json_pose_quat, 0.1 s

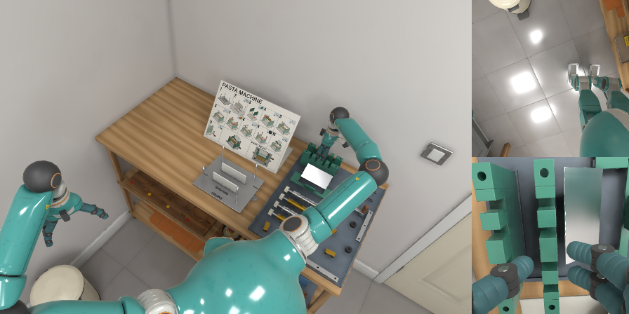R 346 -658 147, 0 0 -100, -43 90 0, 27, tips 0 -23 145, 12 22 147, -12 22 147. L 331 330 408, 0 0 -100, 0 -100 0, 126, tips 0 75 145, 12 -74 147, -12 -74 147. Base. Camera -221 211 1249, 52 -36 -78, -51 -86 6
{"right": {"position": [0.346, -0.658, 0.147], "rotation": [0.002, -0.222, 0.975, 0.000], "gripper": 0.027, "thumb": [0.000, -0.023, 0.145], "index": [0.012, 0.022, 0.147], "middle": [-0.012, 0.022, 0.147]}, "left": {"position": [0.331, 0.330, 0.408], "rotation": [0.000, 1.000, 0.001, -0.001], "gripper": 0.126, "thumb": [0.000, 0.075, 0.145], "index": [0.012, -0.074, 0.147], "middle": [-0.012, -0.074, 0.147]}, "base": [0.000, 0.000, 0.000]}

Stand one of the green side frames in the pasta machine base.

{"right": {"position": [0.346, -0.658, 0.134], "rotation": [0.003, -0.221, 0.975, 0.000], "gripper": 0.028}}
